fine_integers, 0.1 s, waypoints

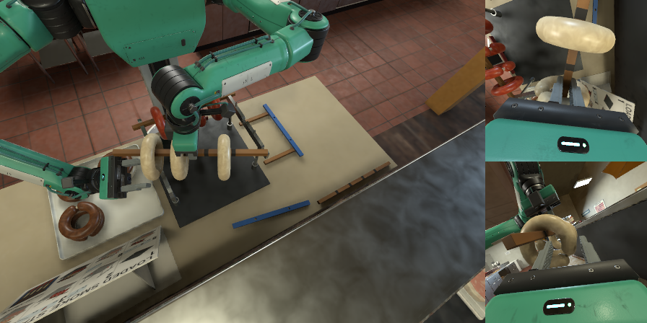R 553 -191 294, 42 84 34, 90 -34 -27, 53. L 570 -60 337, 0 1 -100, 91 -42 0, 13. Base. Camera 885 -121 864, -39 27 -88, 45 89 7
55343,-19081,29410,-12557,-5455,-14985,5278,56972,-6041,33717,-26355,-16936,-158,1298,0,0,0

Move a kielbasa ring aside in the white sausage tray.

52180,-23081,26410,-13208,-8427,-13143,4993,56902,-6016,34025,-26508,-16763,-115,0,3,4,9
